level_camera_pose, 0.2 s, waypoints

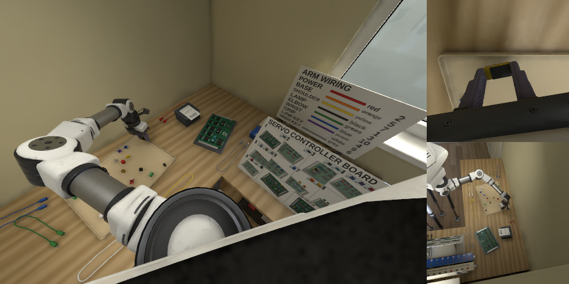R -390 638 478, -1 100 0, 94 1 -34, 37. Base. Head -15 55. Camera 689, 0 82 57, 100 0 0
R403659370499600500594501466037 B500500500 E500500

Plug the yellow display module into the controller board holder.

R413656369499600500598501481001
